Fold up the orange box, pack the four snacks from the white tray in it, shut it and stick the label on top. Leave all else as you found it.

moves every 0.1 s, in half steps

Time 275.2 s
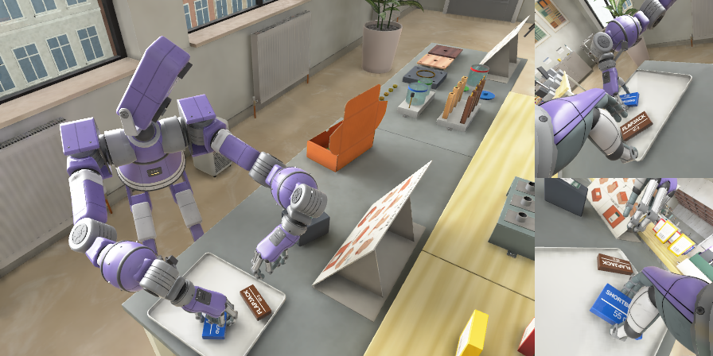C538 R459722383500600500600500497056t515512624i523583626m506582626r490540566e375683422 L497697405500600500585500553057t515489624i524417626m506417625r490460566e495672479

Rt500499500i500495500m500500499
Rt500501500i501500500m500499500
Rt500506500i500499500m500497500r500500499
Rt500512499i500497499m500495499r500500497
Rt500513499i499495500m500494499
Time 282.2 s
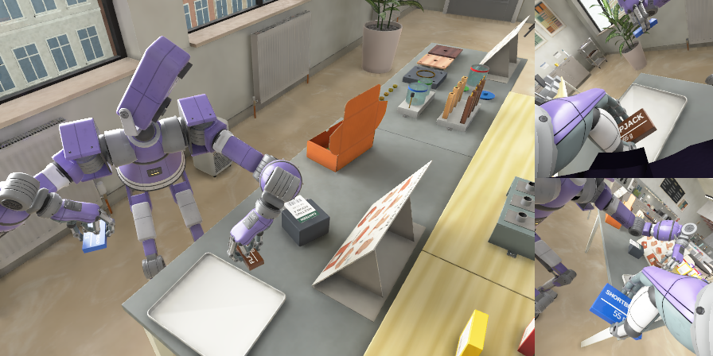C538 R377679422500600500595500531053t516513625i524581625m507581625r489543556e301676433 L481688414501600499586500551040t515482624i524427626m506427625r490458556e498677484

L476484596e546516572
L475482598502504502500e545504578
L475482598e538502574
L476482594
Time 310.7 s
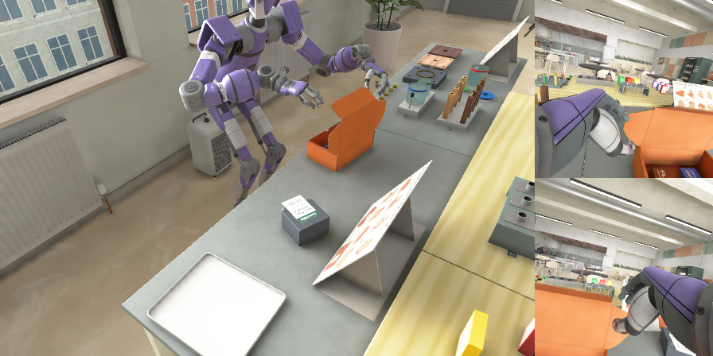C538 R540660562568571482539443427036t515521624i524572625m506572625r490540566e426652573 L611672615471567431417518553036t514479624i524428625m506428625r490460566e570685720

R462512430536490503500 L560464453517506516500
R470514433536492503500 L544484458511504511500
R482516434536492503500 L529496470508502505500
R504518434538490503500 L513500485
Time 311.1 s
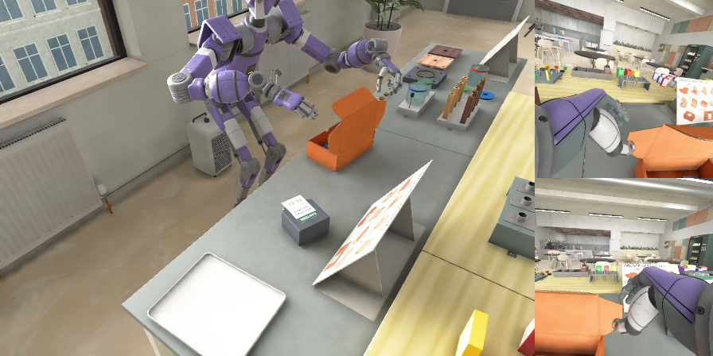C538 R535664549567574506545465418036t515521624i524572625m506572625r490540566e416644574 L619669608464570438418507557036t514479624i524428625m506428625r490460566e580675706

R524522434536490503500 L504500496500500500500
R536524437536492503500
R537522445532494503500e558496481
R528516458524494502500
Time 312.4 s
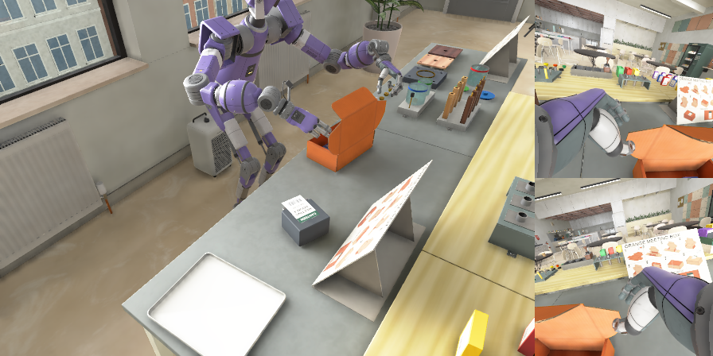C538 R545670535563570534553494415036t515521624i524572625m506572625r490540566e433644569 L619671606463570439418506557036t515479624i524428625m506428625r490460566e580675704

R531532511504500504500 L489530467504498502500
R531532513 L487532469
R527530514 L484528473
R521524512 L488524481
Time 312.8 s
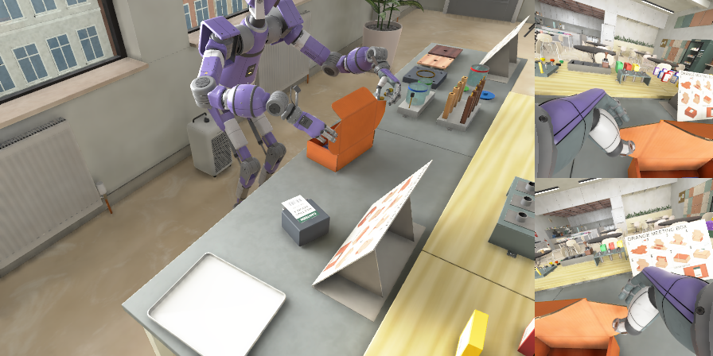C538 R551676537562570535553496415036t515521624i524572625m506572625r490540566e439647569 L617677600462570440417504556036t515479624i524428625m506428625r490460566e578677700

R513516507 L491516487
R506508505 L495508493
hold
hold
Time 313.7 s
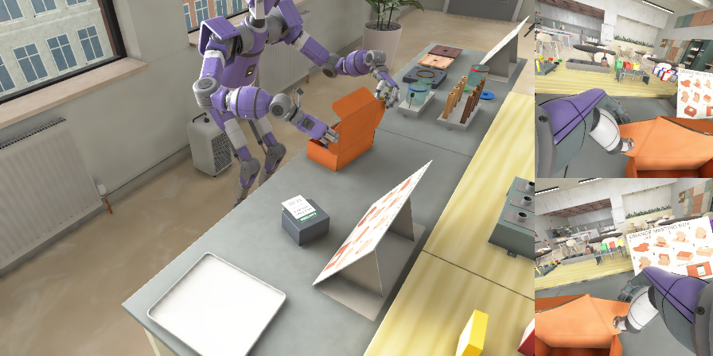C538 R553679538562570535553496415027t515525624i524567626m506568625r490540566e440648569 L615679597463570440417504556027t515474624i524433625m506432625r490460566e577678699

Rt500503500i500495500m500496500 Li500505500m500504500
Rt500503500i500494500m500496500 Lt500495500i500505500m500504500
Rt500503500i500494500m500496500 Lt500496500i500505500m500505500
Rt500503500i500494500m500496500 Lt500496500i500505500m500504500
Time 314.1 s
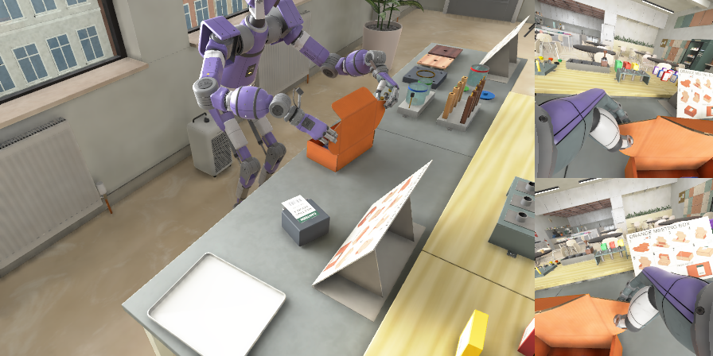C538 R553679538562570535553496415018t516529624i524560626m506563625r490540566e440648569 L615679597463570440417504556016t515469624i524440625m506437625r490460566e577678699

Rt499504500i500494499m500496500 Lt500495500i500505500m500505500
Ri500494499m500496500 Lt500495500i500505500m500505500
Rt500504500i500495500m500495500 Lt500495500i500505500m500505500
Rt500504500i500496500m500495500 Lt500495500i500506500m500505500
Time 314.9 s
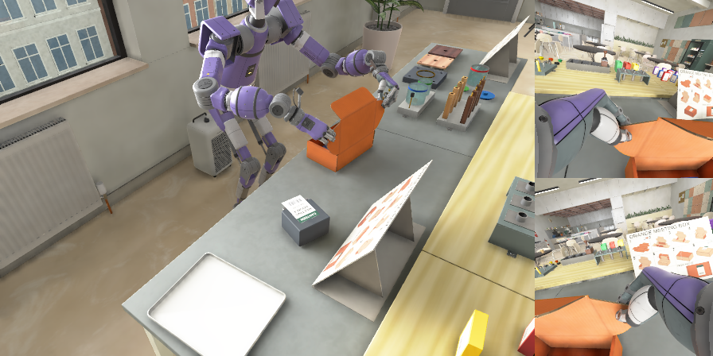C538 R553679538562570535553496415001t515536625i524551626m507553626r490540566e440648569 L615679598463570440417504556000t515462625i524448626m506445626r490460566e577678699

Rt500505499i499497499m500498499 Lt503478490i497510495m499509494r500500497
Rt501513495i498492497m499495496r500500498 Lt503477490i497511495m499510494
Rt502520491i496489495m499491494r500500497 Lt503477490i497512495m499511494r500500497
Rt503521491i496489495m499490494 Lr500500497
R500500500502504500500t503521491i496488495m499489494r500500497 L500500500500498500500i496512495
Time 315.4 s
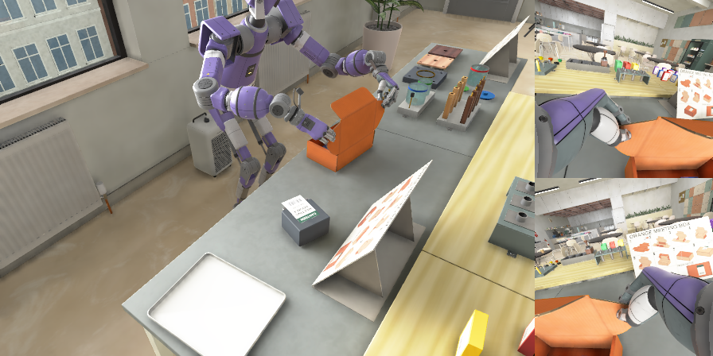C538 R553679538562570535553496415000t515538624i523550625m506552625r490540563e440648569 L615680597462570440417504556000t515460624i525449625m507446625r490460562e577678699

R498500500502510500500m499490495r500500497 L500500502500492500500r500500497
R496502504500518500500 L496500504498482500500
R495502508500524498500r500500497 L493500505498474500500
R493502509500530498500e490508503 L493500505498468500500r500499498
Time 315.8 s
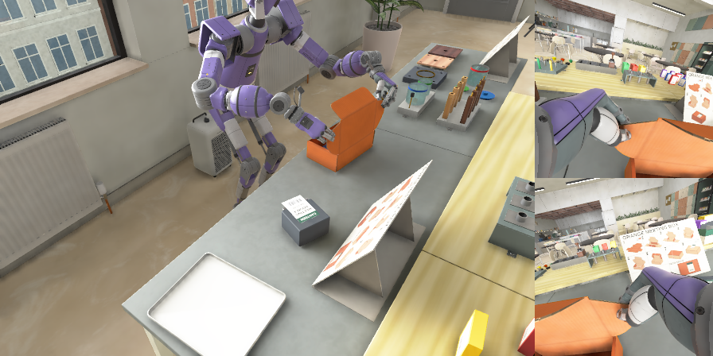C538 R553679539566570528542496409000t514538624i523550625m507553625r490540560e438649569 L614680598470570435411504546000t515460624i524449626m507446625r490460559e574680700

R495502508500534498500e496510504 L492500505498466502500
R495502510500536498500i498489495m498489494r500501498 L490500505498466502500
R493502511500536498500 L489502507498466500500m498512494r500499499
R493502513500536496500 L487502509498466500500
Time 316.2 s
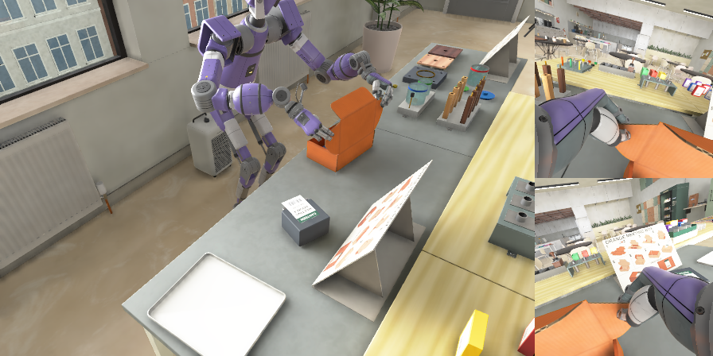C538 R552680540571569512521496402000t514539623i524549625m508553625r490541558e438652570 L613680599485569429403504525000t514460624i524450625m507444626r490459557e569686699

R493502515498534496500t504520492i497491496m497487493r500501499 L483502509496464500500
R492504521498534496500 L479504510496464500500t506478491i497510496m499514493r500499499
R489504529498534496500 L473504512496466498500
R491508537497532494500 L463508511494468495500
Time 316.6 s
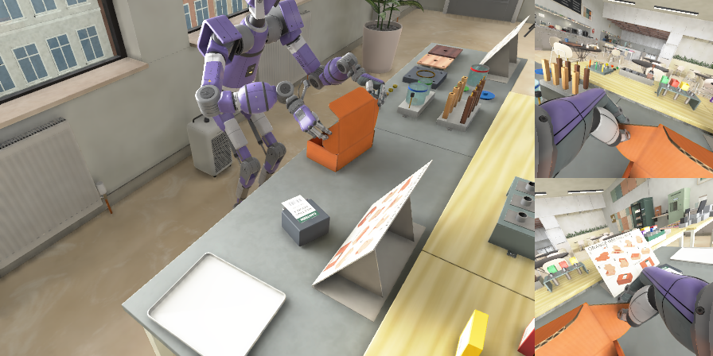C538 R550680544574566490492494400000t513539623i525548625m505554626r490542556e441658572 L610680601507566425400505496000t513459624i524450625m507444626r490457556e560692696

R492512547495530490500 L453510510490470495500m498515492e448532495
R495516558493526487500 L443514507487476493500e446532503
R503518560489518485500 L440516501485482489500t506479491i497512494e457526514
R507522561485512483500t505520492i495489495m501489494r500501499 L438522495483488486500e466522523
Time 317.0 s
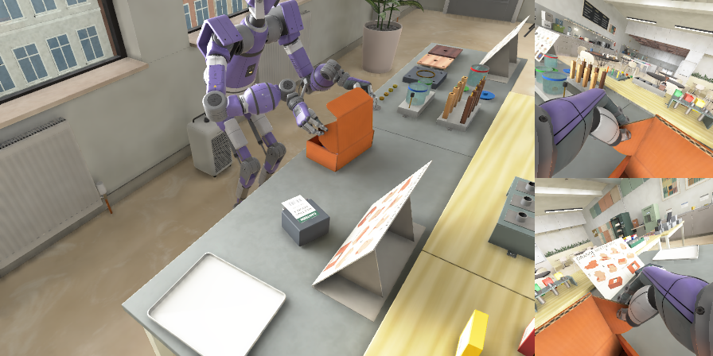C538 R548682554577558471472490405000t515538624i526551626m504551624r490542556e446666576 L600682604525558423403510476000t515459624i524447626m505447625r490457556e550698697

R511528559483506482500i494487495m501492496e522540522 L443526491481492484500i496515494m500509495e462524525
R507534553481504482500i494485494e516540523 L450532494480496480500
R500540542477502482500t501521492i495482493m499494497e504540526 L460536500480500476500t500478490m501505497
R493548534475498486500t500521491i497484493 L465542507482502474500
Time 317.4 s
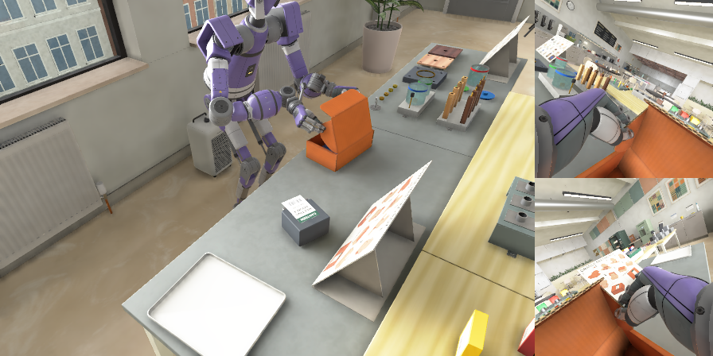C538 R548686563582540459463481409000t519538624i525555627m506550624r490543555e448675581 L591687605538541417408520467000t520460624i527443627m505450623r490457556e541703704

R489552529473496490500 L471548510486504473500t497478490m501504498
R492548525476496494500t495521491m500497498 L475546510492504477500
R494542520482496498500 L482540504498504482500t496479491i493519492e476506526
R499530512490496503500 L488528499501504488500e483504515
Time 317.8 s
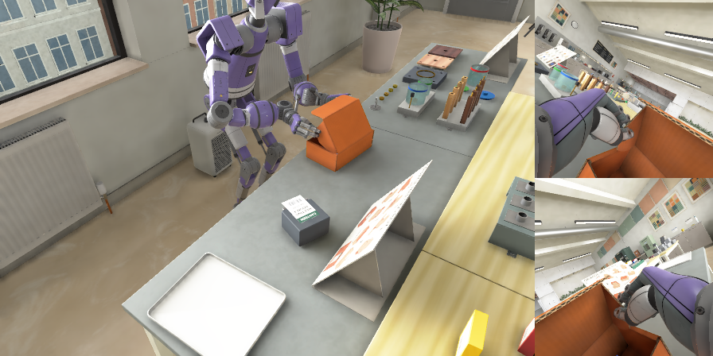C538 R544693566583526451460468414000t520538624i526556627m506548623r490543555e446681585 L588694608545527415413532464000t520460624i526443627m507450623r490457556e534706712

R505518507496494504500 L492518495e491502507
R508510505e498506504 Lt496479491i496521492m499503499
Rt495520491m500498499
R510508505501496506500 Lt495479491i495519492
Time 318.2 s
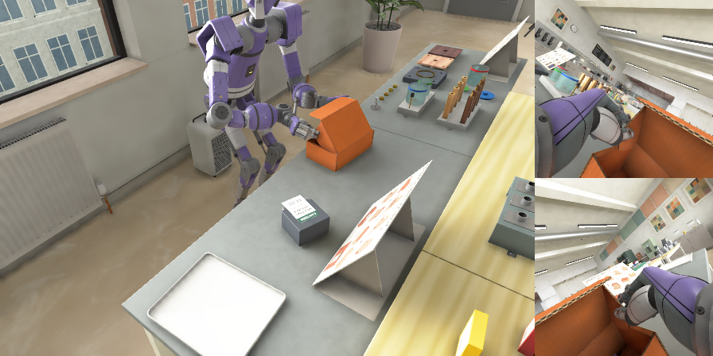C538 R543695567584525451460466415000t519538624i526556627m506548623r490543555e445682586 L587695609546526415413534463000t521460624i528443627m506451623r490457556e533706712

Ri494481492 Lt492479491m500505497
R508508505
Rt494520492m500499500
Lt492479491
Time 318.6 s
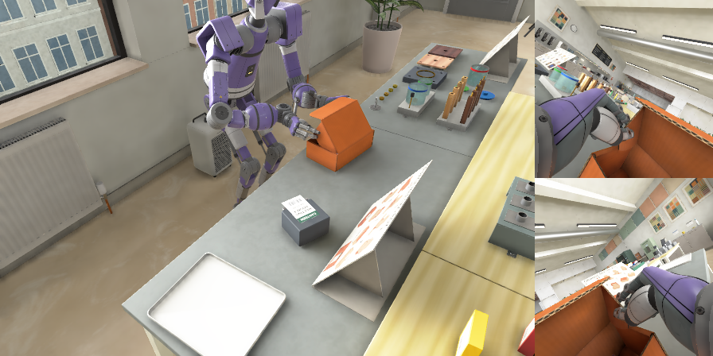C538 R543695566583525451460467415000t520537624i529555627m506547623r490543555e445682586 L587695608546526415413534463000t520460624i526443627m507450623r490457556e533706712

Rt495515494i492486495m499496498
R509504507499494506500t498505498i497496499m500499499
R510502505501494508500t500499500i501500500m500501500
R508498503503494508500t500499500i502501500m500502500 Lt491480491
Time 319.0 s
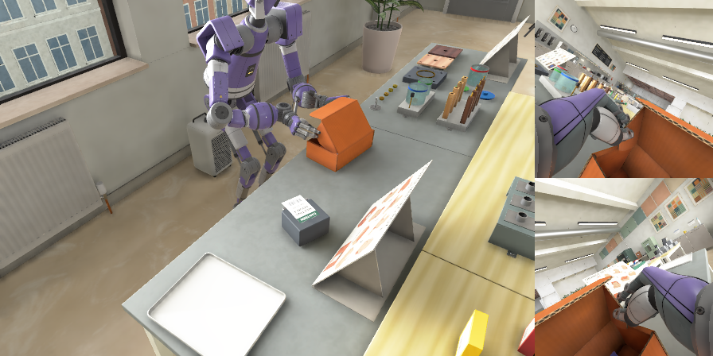C538 R544695567583528452462467414002t521535625i529557627m506547623r490543555e445682586 L587695609546526415413534464000t520460624i526443627m507450623r490457556e533706712

R504494500505494510500t500499499i501501499m500503500
R498488502505494510500t499499499i500502499m500503500
R491484507503494508500t498496499i500506499m501508500r500499502 Lt490480491i494520492
R479480512501496506500t495489500i498514499m501515502r500499505
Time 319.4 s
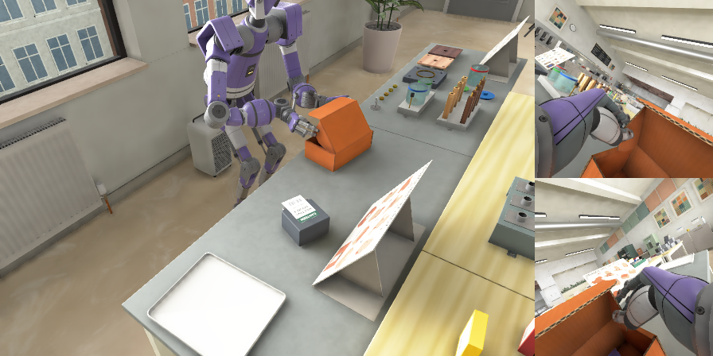C538 R542692568583533455465468412011t520532624i529562626m506553623r490543556e443680585 L587695608545526415413534464000t520461625i527444627m507451623r490457556e533706712

R471478515501496506500t495484500i496519498m500520502r500497506 Li494518493m499505497
R467478511501494508500t496483500i493521496m500521502r500498507
R470476503501492510500t498483500i496515499m500520501r500499505e464468481 Lt490477490m499503499
R474472494503486516500t499483500i498512500m500519500r500500504
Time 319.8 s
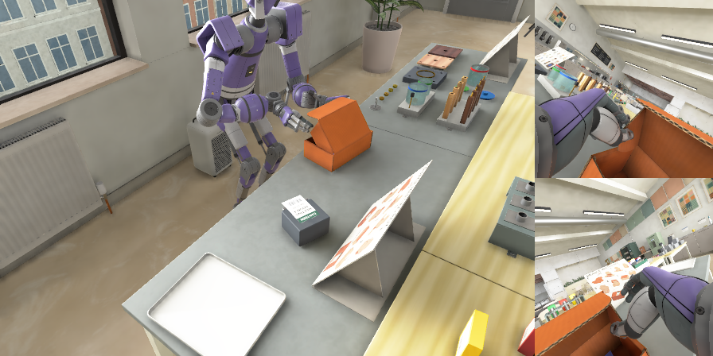C538 R535687570583539460472467410056t516511624i523585624m507579625r490540564e436676582 L587695608545526414413534464000t519461625i526445627m506452623r490457556e533706712

R481468482504482524500t499482500i501512502m500518500 Lt489478490
R486466475506480529500t500484500i500513501m500517500
R488466473506476529500t500491500m500511500
R488466473506476529500t500498500i500504500
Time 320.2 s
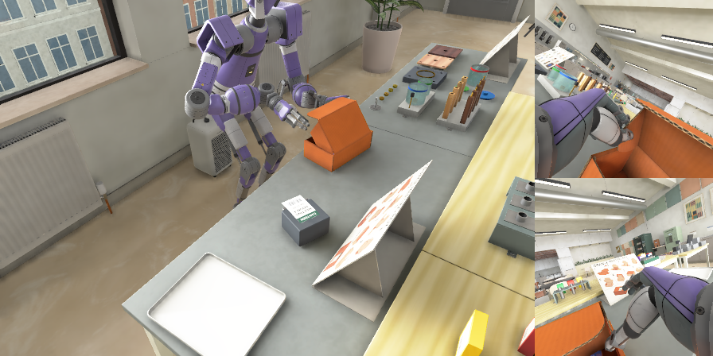C538 R532681566578557474493467406090t515494624i523599625m507598625r490540566e427663576 L587695608545526414413534464000t519461625i526445627m506452623r490457556e533706712

R490466475506478529500t500501500
R500468480506478529500
R510472483506476529500
R525478490506476529500
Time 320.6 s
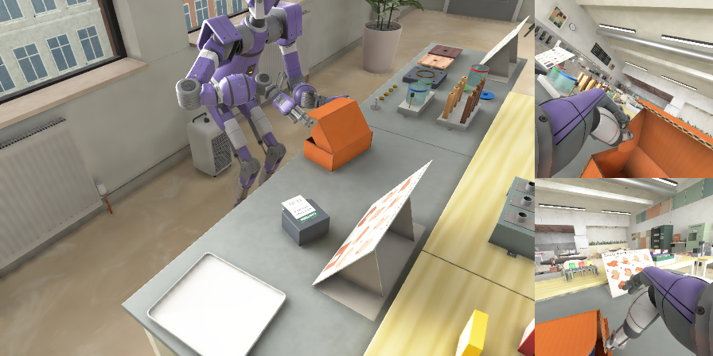C538 R532675562567573489516471406089t515495624i524599625m507599625r490540566e422650573 L587695608545526414413534464000t519461625i526445627m506452623r490457556e533706712

R534480497506478529500e534468481
R542482502506478529500e546470480
R542484502506478529500 Li494518492
R542486502506478529500
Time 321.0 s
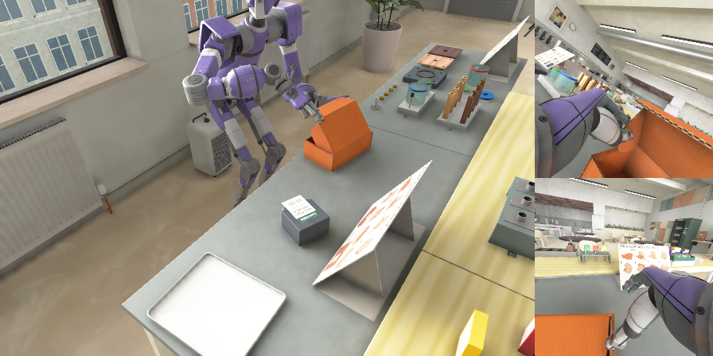C538 R540672563551586502537481409089t515495624i524599625m507599625r490540566e431644569 L587695608545526415413534464000t519462625i528445627m506452623r490457556e533706712

R542486504506478529500
R539488509506476529500
R537490517505476531500 Lt489476490m500500499
R534496523506478529500
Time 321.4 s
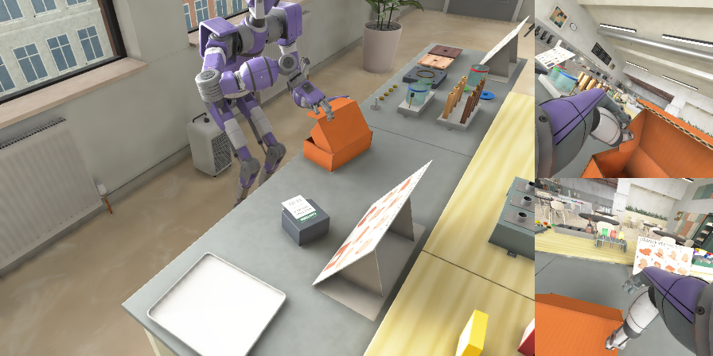C538 R548669566529595513555495417089t515495624i524599625m507599625r490540566e444640567 L587695608545526415413533464000t519463625i529446626m506453622r490457556e533706712

R534500527506478529500
R532500529506478529500 Lt489476489i491518492
R531500531506478529500 Lt492476490i492515495m500503499
R532500529506478529500e567474510 L498506498
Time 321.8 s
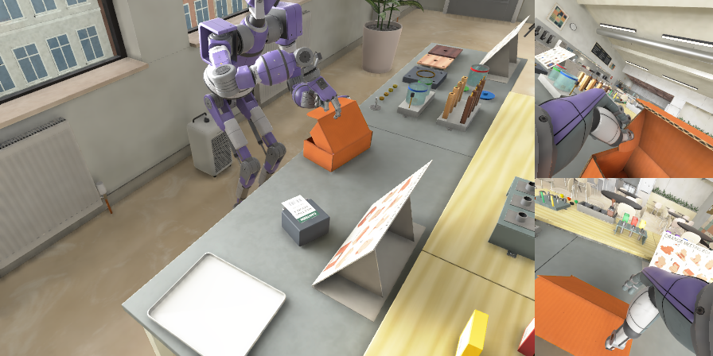C538 R554670573505598521568512427089t515495624i524599625m507599625r490540566e459636568 L587695608545526415413533464000t519462625i527445627m506453622r490457556e533706712

R532500529506478529500 Lt490477490i493517493m500502499
R532500529504478526500
R529502531504478526500
R522502524504484520500
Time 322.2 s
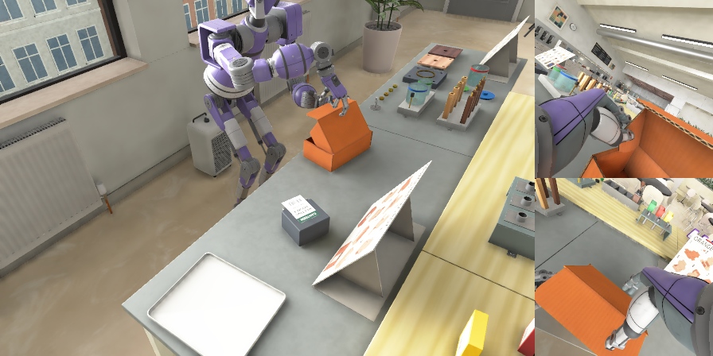C538 R559670579484596523574527438089t515495624i524599625m507599625r490540566e474631572 L587695608545526415413533464000t520463625i529446627m506453622r490457556e533706712

R515500515503490512500
R507500507501494506500
hold
hold
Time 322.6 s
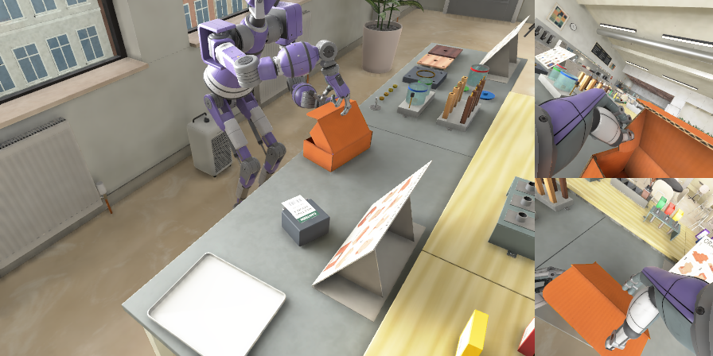C538 R561670581477594524575532443089t515495624i524599625m507599625r490540566e479630574 L587695608545526415413533464000t520463625i529446627m506453622r490457556e533706712

R500504500t500503500i500497500m500497500
R500508502498502498500t500505500i500495500m500495500 Li491517492m500501500
R500512504496504498500t500505500m500495500
R497516506496504498500t500502500i499500500m500499500
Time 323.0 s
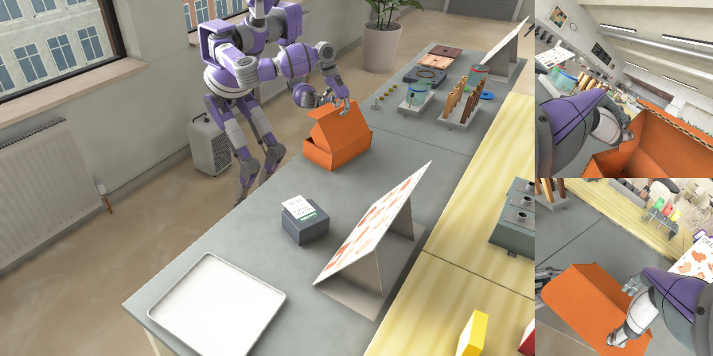C538 R561672581479595522575530441079t515500624i524594626m507594625r490540566e479631574 L587695608545526415413533464000t519462625i527446626m506453622r490457556e533706712

R499518508496504496500t500510501i500496501m500495500r500500499
R499520508496504496500t500501500i500498500m500498500r500500501
R499522506494504495500t500507500i500497500m500496500r500500499
R500526504493502493500t500496499i500500499m500501500r500500501
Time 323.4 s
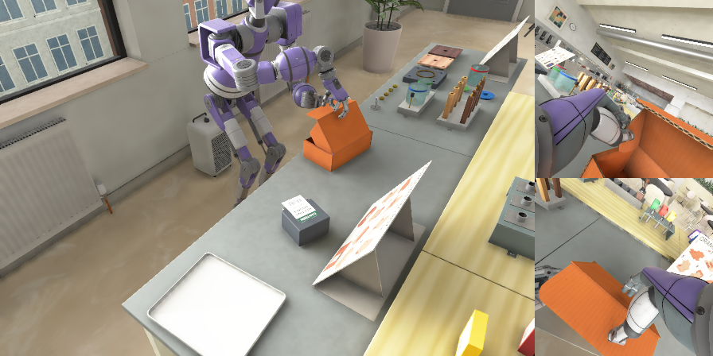C538 R561676583483597519574525438071t515505625i523592626m506591625r490540565e477633573 L587695608545526414413534464000t519462625i527446626m506453622r490457556e533706712

R502530502489502491500 Lt489476489i492519492m500501499
R502532498487502489500
R505534494487500489500t500498500e484512495
R509536491489500489500
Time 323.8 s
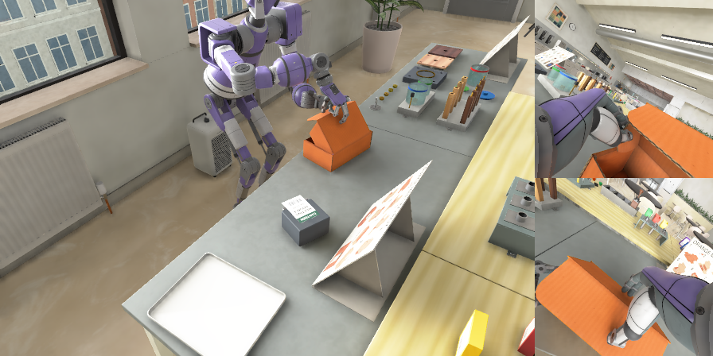C538 R562683582491599510575514436077t515500624i524592625m507592625r490540566e475637572 L586695608545526414413534465000t517462625i524446627m506451623r490457556e533706712

R511534485
R514530483
R513524485t499502501
R509518489502500502500t499504501
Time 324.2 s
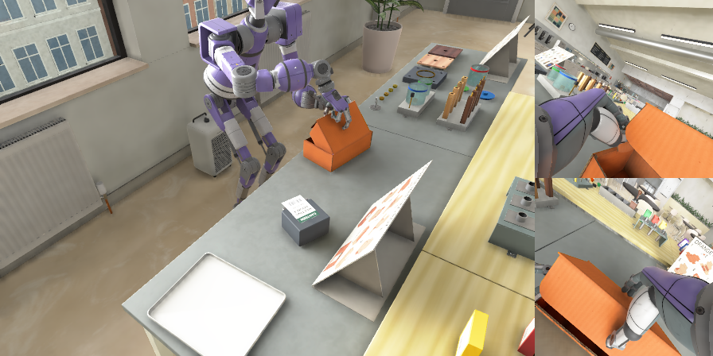C538 R564688579492599509575512435080t515497624i524592625m507592625r490540566e475639573 L586695608545526414413534465000t516462625i524446627m506452622r490457556e533706712

R505512492
Rt499509501
Rt499511501
Rt499512501
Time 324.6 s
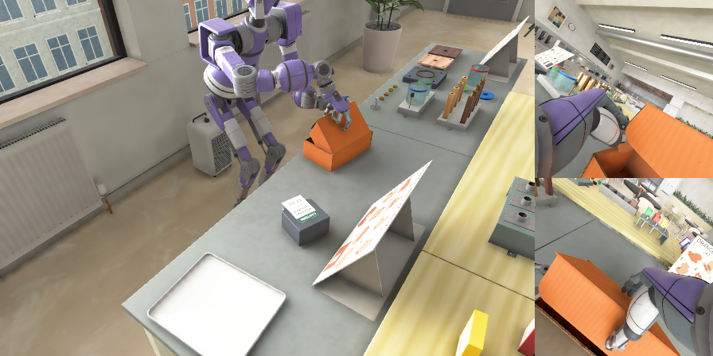C538 R565688579491599510575514435082t515495624i524592625m507592625r490540566e476640573 L586696608545526414413534465000t516463625i524446627m506452622r490457556e533706712

Rt499513501
Rt499514501
Rt499514501 Lt494482493i497514494
R502508496t499515501 L500502498504504500500t497494498i499505498m500501499
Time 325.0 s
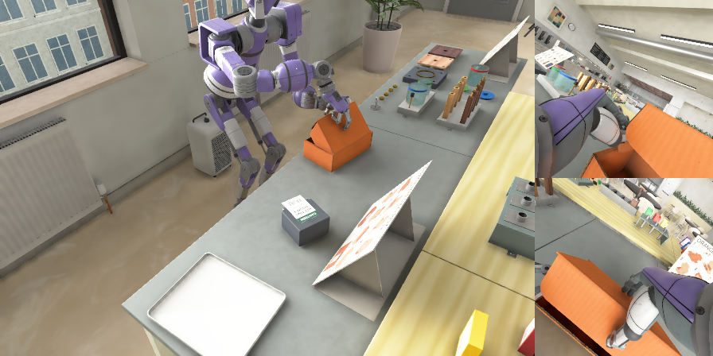C538 R564688579491599510575514435080t515497624i524592625m507592625r490540566e476640573 L586696608544526414413534465000t516463625i524446627m506452622r490457556e533706712

L498500498t500501500i500499500m500499500
Rt499515501 L496498498504506502500t500501500i499499500m500498500
Rt500515501 L494498497504506502500t500501500i499498500m500497501
R500504496t502514501 L494498499504506500500t500502500i499498500m500497501
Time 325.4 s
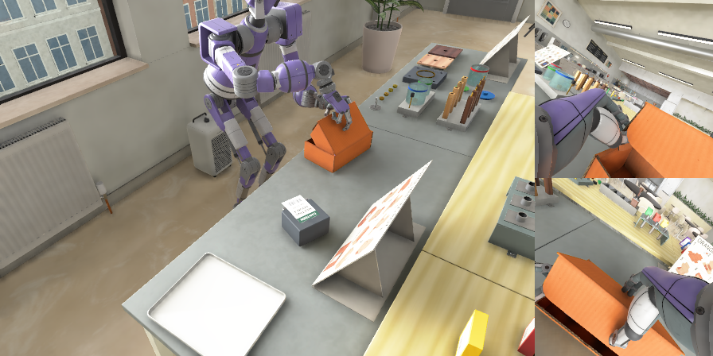C538 R565689578491599510575514435076t512501624i524592625m507592625r490540566e476640573 L586696607541529414411534469004t515465625i523443627m506449623r490457556e534706713

L492502503504506500500t500505499i500494499m500494500r500501502
Rt504512501 L489512511t500511499i500485499m500487501r500501505
L484520519t500514499i500486498m500486502r500503506
Rt504507501i500499501 L482518526t500507500i500493499m500489502r500502506
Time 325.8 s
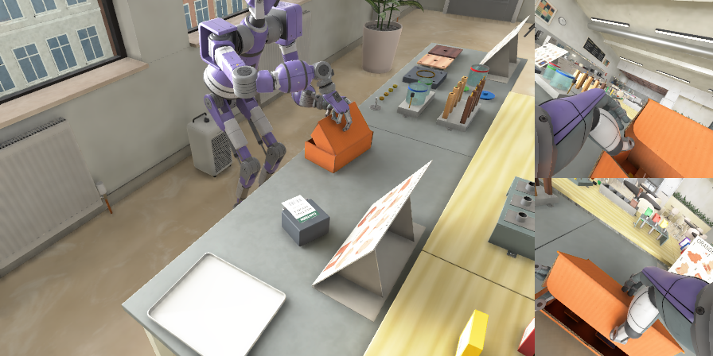C538 R565689578491599510575513435071t513507625i524593625m507593625r490540566e476640573 L582698610539530413411535472029t515476624i523429625m506436624r490459561e533706717

Rt504505501 L479512532500502500500t500501500i500501499r500501505
Rt505504501i500498501 L479506534t500497500i500503500r500500504
Rt504503500 L483500537502502500500e499494540
R500504502498500498500t504502500 L491494535508506499500i500501500m500499500e514488545
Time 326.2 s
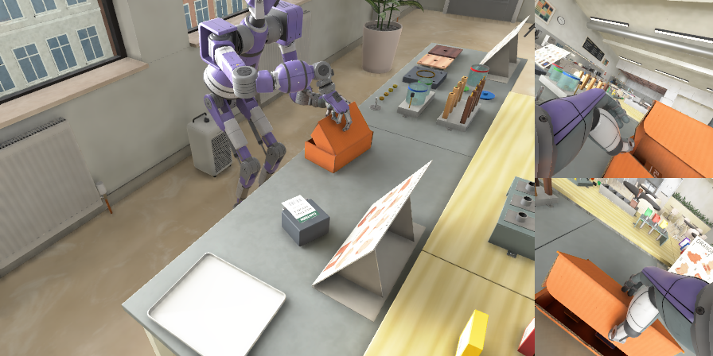C538 R565689578492599509575512435072t515506625i524593626m507593625r490540566e476640573 L578699618537531413410535474028t515475624i523431625m506433625r490460566e531705725

R500508504496500498500t503502500 L501492530512512495500e528482549
R495516506491500493500t503502500i500498500 L510486527517518493500e546474550
R491522511483500486500t502502500i500497500 L514484525523522492500e564464552
R489526513479500482500t501502500 L516482521525526490500
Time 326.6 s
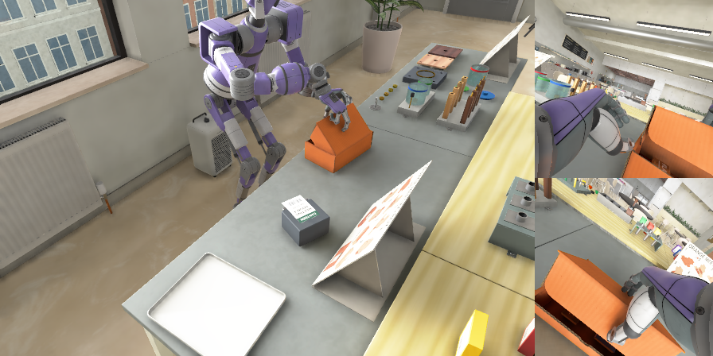C538 R563691579500600500576500435074t517503625i524593626m507592625r490540566e473641572 L580696624527542413410542492028t515475624i523432625m507432625r490460566e540700736

R491528513479500482500t501502500 L516480521525526490500
R493522511485500487500t501502500 L516480521525526490500
R495514508491500491500t500502500 L516480521525524492500
L516482521525524492500
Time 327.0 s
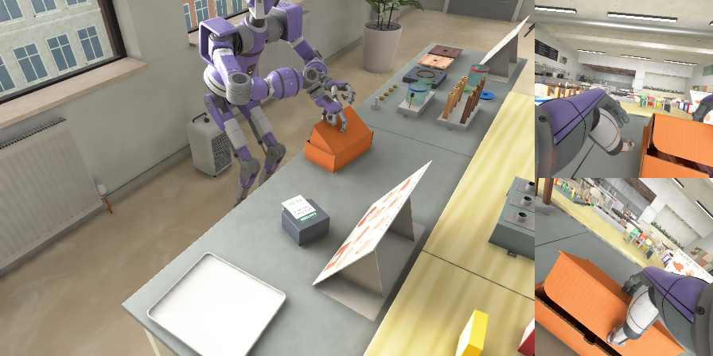C538 R562695581508599490575487436076t516502624i524593625m507592625r490540566e470646572 L582693628516555418413547515028t515475624i523432625m507432625r490460566e557687746

Ri500497500 L516482521525526490500
Rt500503501 L516484523525526490500
L514484523525524492500
L514486525525526492500
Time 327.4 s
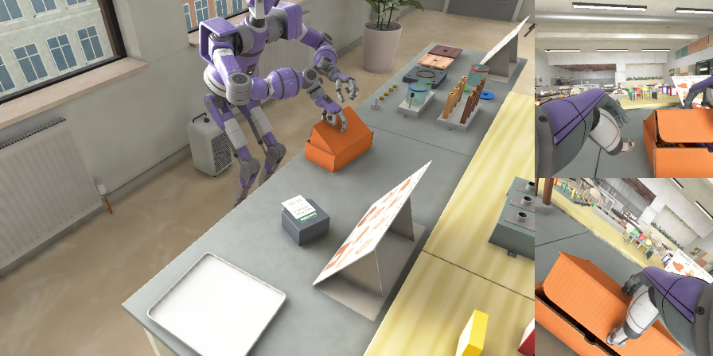C538 R562695581509599490575487436077t516501625i523592625m507592625r490540566e469646572 L585689634504570429423548542028t515475624i523432625m507432625r490460566e570668753

Rt500504500 L512488523525526492500
Rt499504500 L512486525525526490500
L512486525525524490500
L512486525525524490500
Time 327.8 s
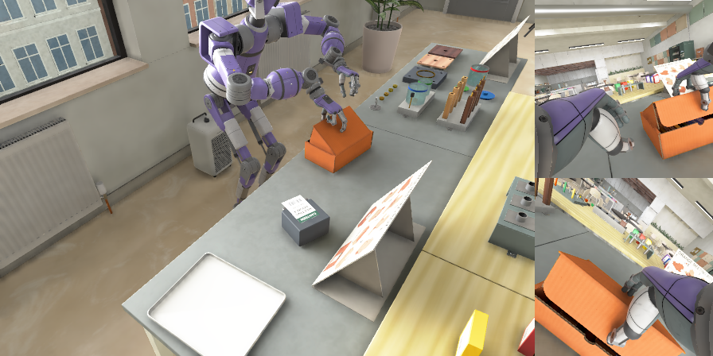C538 R562695581509599490575487436077t515501624i523592625m507592625r490540566e469646572 L587687640498582443436543564028t515475624i523432625m507432625r490460566e577648757

L512488523525524492500
Rt499505500 L512488523525524492500
L512488523525526492500
L510488523525526492500
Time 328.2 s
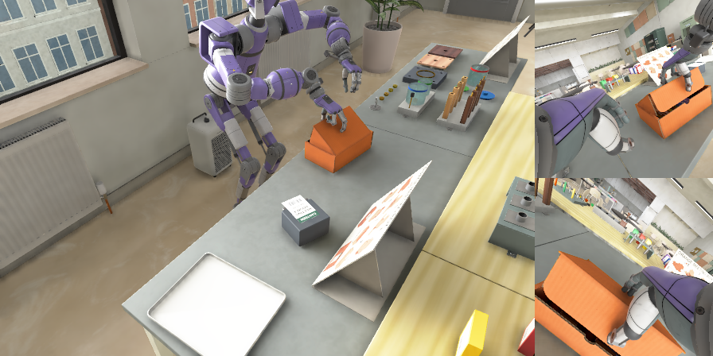C538 R562695581509599490575487435077t515501624i523592625m507592625r490540566e469646572 L590684646494591460452533582028t515475624i523432625m507432625r490460566e578636759

Rt499505501 L512488523525526492500
L510488523525526492500
L508488523525526490500
L508488523525526490500
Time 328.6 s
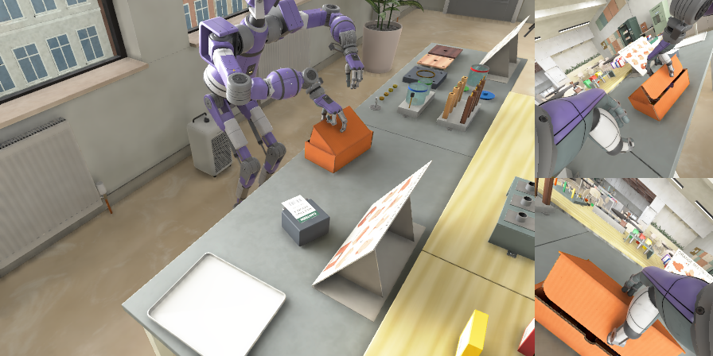C538 R562695581509599490575487435077t515501625i523592625m507592625r490540566e470646572 L592682652495597478471520594028t515475624i523432625m507432625r490460566e578634759

L508488523525526492500
L510488521525526492500
L508490521523524492500
Rt499505500 L507492517519518494500
